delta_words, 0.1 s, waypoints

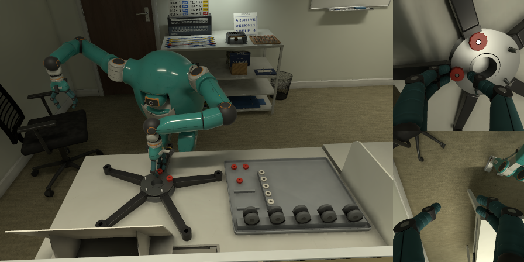R -729 680 1271, 0 100 -1, 100 0 4, 67, tips 0 -43 145, 12 41 147, -12 42 147. L -194 811 882, 0 100 -1, -26 -1 -96, 31, tips 0 25 145, 12 -24 146, -12 -23 146. Base. Camera 872, -2 56 83, 100 3 0

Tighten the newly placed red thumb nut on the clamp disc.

R right 0 cw 1 open 1t500500500i500501500m500500500 L right 2 ccw 27 close 1i500500500m500500500 B500500500
